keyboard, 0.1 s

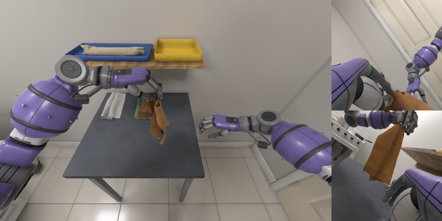R 180 469 330, -48 87 13, -83 -50 23, 34, tips 14 23 124, 21 72 125, 4 72 125, -13 72 122. L -32 259 321, 56 82 10, -81 57 -15, 0, tips 17 -48 121, 23 -60 126, 4 -53 124, -13 -51 122. Base. Head 0 45. Camera 561, 0 70 71, 100 0 0

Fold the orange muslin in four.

-
